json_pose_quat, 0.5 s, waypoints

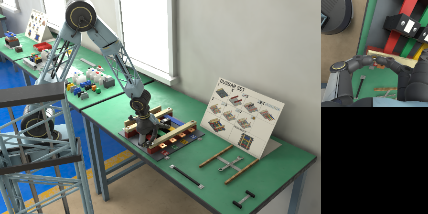R 101 -497 71, 14 -15 -98, 66 -72 21, 6, tips 0 -16 158, 30 125 157, 0 13 161, -30 125 157. Base. Camera -1273 -256 1066, 85 -18 -49, -23 -97 -4
{"arm": {"position": [0.101, -0.497, 0.071], "rotation": [0.097, 0.927, 0.361, 0.036], "gripper": 0.006, "thumb": [0.000, -0.016, 0.158], "index": [0.030, 0.125, 0.157], "middle": [0.000, 0.013, 0.161], "ring": [-0.030, 0.125, 0.157]}, "base": [0.000, 0.000, 0.000]}

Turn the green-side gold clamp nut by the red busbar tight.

{"arm": {"position": [0.101, -0.497, 0.070], "rotation": [0.100, 0.973, 0.207, 0.022], "gripper": 0.000, "thumb": [0.000, -0.002, 0.149], "index": [0.030, 0.113, 0.166], "middle": [0.000, -0.010, 0.145], "ring": [-0.030, 0.112, 0.168]}}
